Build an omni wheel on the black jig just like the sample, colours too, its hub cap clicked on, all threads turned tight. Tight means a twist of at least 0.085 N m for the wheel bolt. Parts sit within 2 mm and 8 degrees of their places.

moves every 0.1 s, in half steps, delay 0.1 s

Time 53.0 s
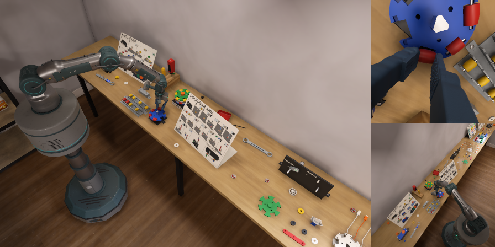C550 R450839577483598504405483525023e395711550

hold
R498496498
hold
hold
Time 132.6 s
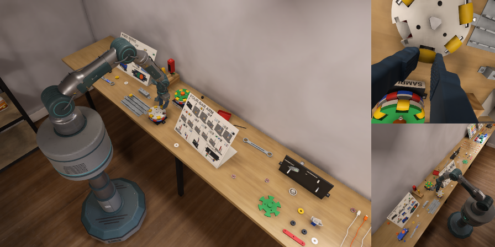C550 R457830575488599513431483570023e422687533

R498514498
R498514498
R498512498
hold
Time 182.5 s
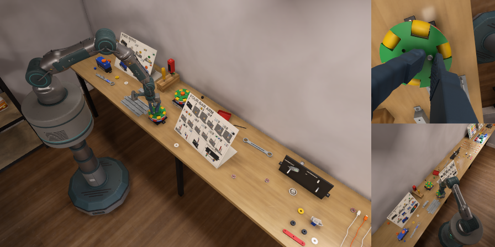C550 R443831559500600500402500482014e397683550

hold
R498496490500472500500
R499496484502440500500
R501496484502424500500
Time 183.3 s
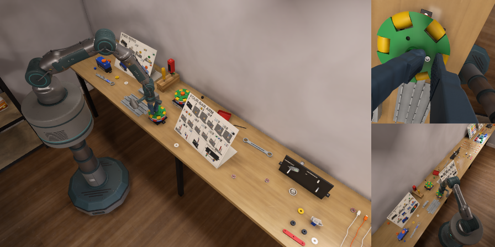C550 R443831556500600500434500425014e397683548

R512506498500430500500
R513504506500454500500
R509500517
R500502522
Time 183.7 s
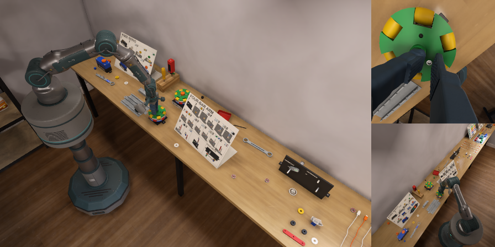C550 R445832557499600500469500405014e398685548

R496502527
R494504527502510498500
R492506526502518498500
R494506525502522500500
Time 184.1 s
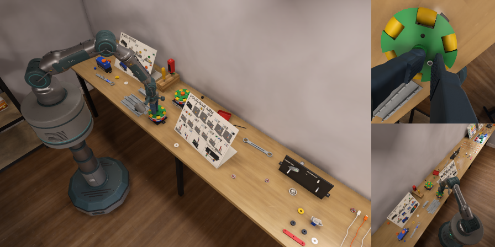C550 R445831557500600499466499406014e397685549

R496506525504522499500
R496506525504522499500
R498506525504524499500
R498506527504524499500
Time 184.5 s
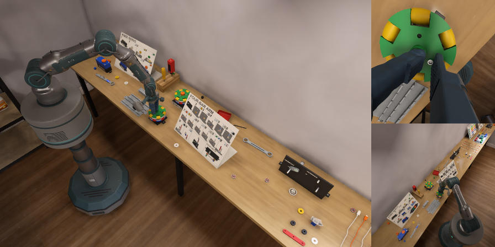C550 R445831557500600498453498412015e397685550

R500506526506524499500
R502506526506524499500
R504506526506524499500
R504506526504522499500
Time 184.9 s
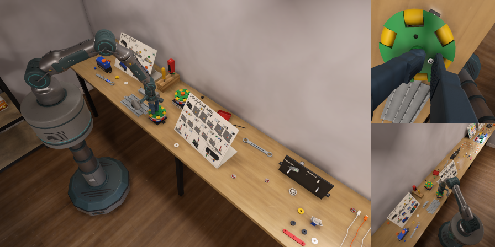C550 R444831558500600498440498420014e397685550

R506506525504522499500
R508506525506522499500
R510506525506524497500
R512506522506524497500
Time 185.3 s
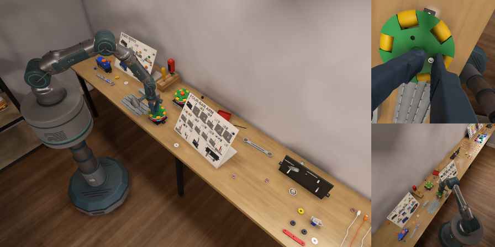C550 R444831558499600498429498430014e397685551

R514506522506524497500
R514506522506524497500
R515506520506522497500
R515506520504514497500
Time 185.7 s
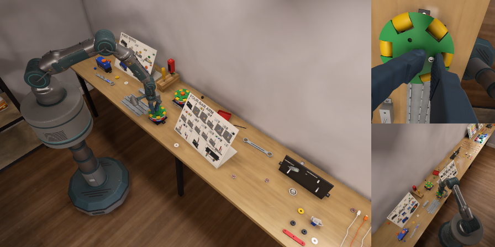C550 R443831559499600498419498442014e397685551

hold
hold
R517506518505502495500
hold
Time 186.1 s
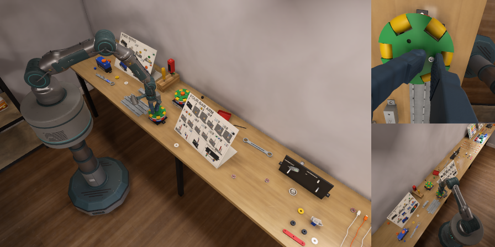C550 R443831559498600498417497445014e397686551

hold
R509504507
R501502496
R495498493
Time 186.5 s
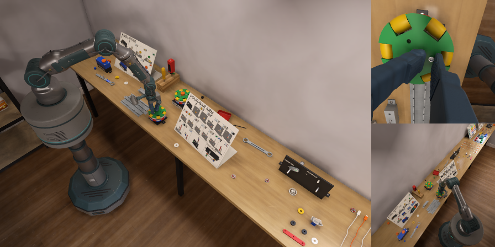C550 R443831558499600499416498445014e397685550

R489494496
R489492498
hold
hold
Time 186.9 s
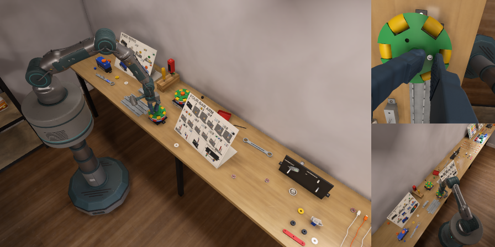C550 R442831558500600500416500445014e397683549

hold
R509502482503478495493
R520506471505460491500
R523506480505466493500
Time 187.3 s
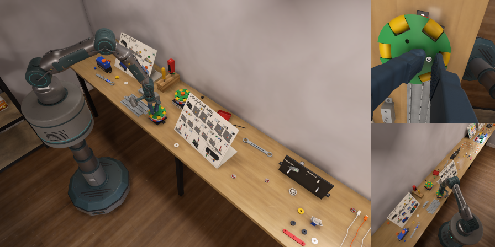C550 R444831556502600502422502438010e397683548

R521500507
R504498524
R487498532
R478500540
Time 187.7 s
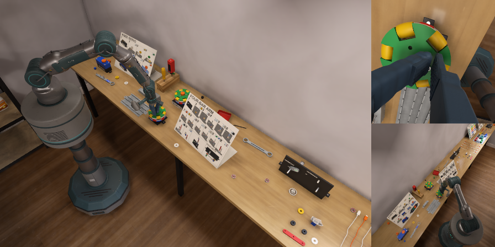C550 R446832555503600503429505430005e398684546

R476502538
R477502520
R481502497
R500500474
